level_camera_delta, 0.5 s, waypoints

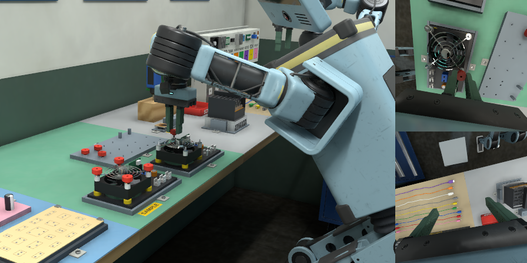R 336 197 1870, 0 100 0, -46 0 -89, 110. L -51 379 1311, 0 100 0, -87 0 50, 19. Base. Camera 470, 1 28 96, 100 -4 0

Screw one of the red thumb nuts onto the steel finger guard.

L500508500500474500481
